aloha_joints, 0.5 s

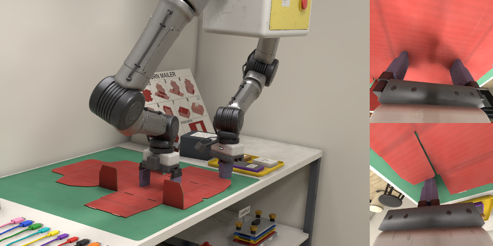R joints 26 35 -108 112 16 -73 27, 129 -133 23, 0 -2 -100, 96 -28 1, 0. L joints 20 29 -86 102 23 -75 -12, 225 88 15, 0 0 -100, -100 3 0, 94. Torso joints 562. Camera -702 1506 546, 51 -84 -20, -85 -53 7
[0.345, 0.505, -1.493, 1.772, 0.395, -1.316, -0.208, 1.00, 0.453, 0.613, -1.884, 1.951, 0.275, -1.278, 0.464, 0.00, 0.562]

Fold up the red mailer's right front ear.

[0.338, 0.494, -1.497, 1.735, 0.389, -1.289, -0.212, 1.00, 0.468, 0.590, -1.872, 2.039, 0.293, -1.366, 0.482, 0.00, 0.561]
